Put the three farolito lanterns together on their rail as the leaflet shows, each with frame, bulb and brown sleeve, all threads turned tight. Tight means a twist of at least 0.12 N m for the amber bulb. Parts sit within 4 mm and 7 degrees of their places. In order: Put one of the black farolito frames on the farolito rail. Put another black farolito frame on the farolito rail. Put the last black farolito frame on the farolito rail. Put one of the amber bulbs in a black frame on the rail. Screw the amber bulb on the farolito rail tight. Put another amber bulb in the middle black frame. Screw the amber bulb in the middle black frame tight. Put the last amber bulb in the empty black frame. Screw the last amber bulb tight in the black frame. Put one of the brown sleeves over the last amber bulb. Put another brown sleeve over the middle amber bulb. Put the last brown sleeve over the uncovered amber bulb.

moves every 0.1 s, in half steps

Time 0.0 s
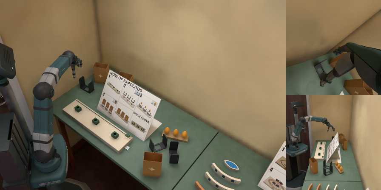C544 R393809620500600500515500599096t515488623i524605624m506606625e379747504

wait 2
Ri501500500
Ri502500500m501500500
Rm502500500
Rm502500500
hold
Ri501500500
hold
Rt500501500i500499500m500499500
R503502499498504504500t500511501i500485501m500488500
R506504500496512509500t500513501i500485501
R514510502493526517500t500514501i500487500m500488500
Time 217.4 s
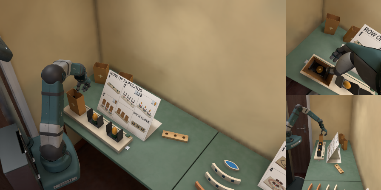C544 R409808570459591489561536571029t515525624i523569625m506569625e407699481

R588486422501504493500
R595488417502504491500
R597488414500504490500
R598488412500504490500
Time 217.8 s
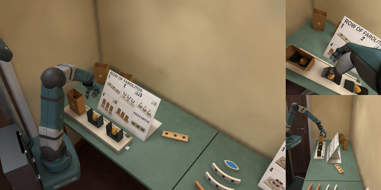C544 R427805553464593492565531569029t515525624i523569625m506569625e410693468

R601490412499504489500
R604490411499504489500
R604490411497504488500
R602490410496504489500
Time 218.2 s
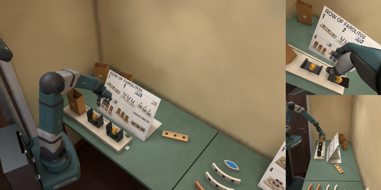C544 R447803535471596493570526567029t515525624i523569625m506569625e412690457

R602490410494504488500
R604490411494506488500
R604490409494506488500
R604490409493504487500
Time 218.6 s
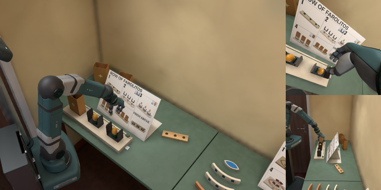C544 R467801518479597491575522563029t515525624i523569625m506569625e413689450

R601488412493504487500
R593490418493504489500
R578492432493504492500
R556496450495504493500
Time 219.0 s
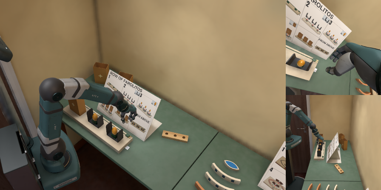C544 R485799502485598487578519560029t515525624i523569625m506569625e415689447

R535496469
R518498484
hold
hold
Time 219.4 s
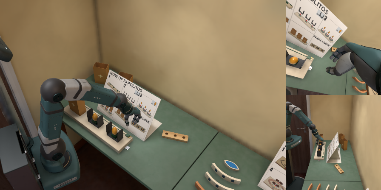C544 R489798498487598486579519559029t515525624i523569625m506569625e416689447

hold
B500500502
R501500498 B500500508
B500500517
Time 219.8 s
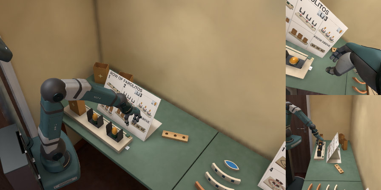C544 R489799499487598486578519560029t515525624i523569625m506569625e416689447

B500500525
B500500533
B500500541
R499500501 B500500549
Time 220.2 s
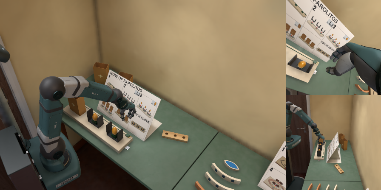C544 R482799508488598485573519566029t515525624i523569625m506569625e415689449

B500500556
B500500562
B500500568
B500500573
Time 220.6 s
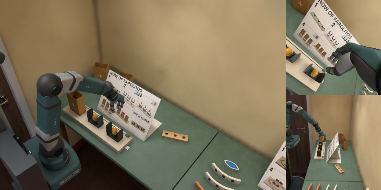C544 R467799523491598483560519578029t515525624i523569625m506569625e411689454

B500500577
B500500580
B500500583
R498500501500498500500 B500500585
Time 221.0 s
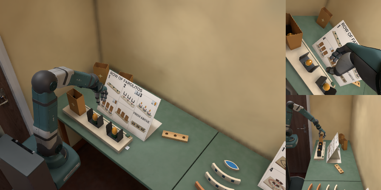C544 R440799540496598481538519591029t515525624i523569625m506569625e405689458

B500500587
B500500587
B500500586
B500500584
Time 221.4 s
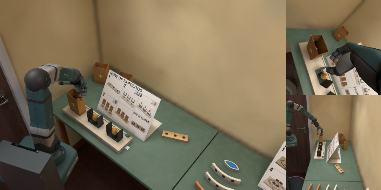C544 R410799550501598481513519597029t515525624i523569625m506569625e397689461

B500500581
B500500578
B500500574
B500500569
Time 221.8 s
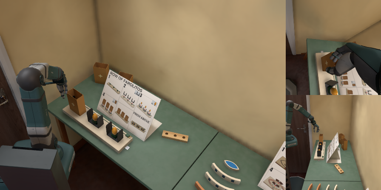C544 R386799552505598481494519598029t515525624i523569625m506569625e389689463

B500500563
B500500556
R502498500 B500500549
B500500542
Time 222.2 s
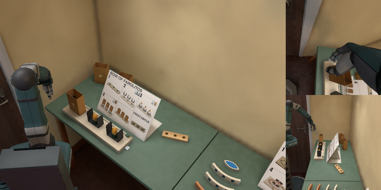C544 R364798550508598483476519595029t515525624i523569625m506569625e384689462

B500500535
B500500527
B500500518
R503500499500502500500 B500500509
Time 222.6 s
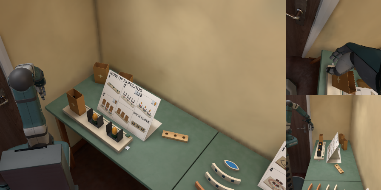C544 R355798547509598483469519593029t515525624i523569625m506569625e381689462

B505500502
B517500500
R499502504 B532500500
B545500500
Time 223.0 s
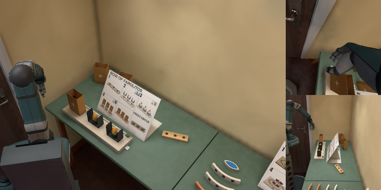C544 R354798556509598483470519593029t515525624i523569625m506569625e380689468

B554500499
B557500500
B553500500
B544500500
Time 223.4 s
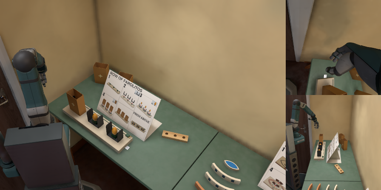C544 R350799579509598483470519593029t515525624i523569625m506569625e376689490

B531500500
B515500500
R501498496
hold
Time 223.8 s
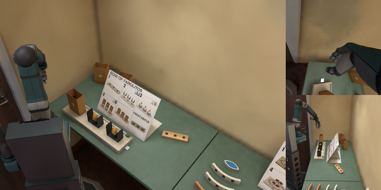C544 R349798584509598483470519593029t515525624i523569625m506569625e374689498

hold
hold
hold
hold
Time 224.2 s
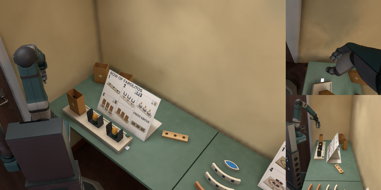C544 R349798584509598483470519593029t515525624i523569625m506569625e374689498

hold
hold
R511502510500502500500
R528504523501506498500
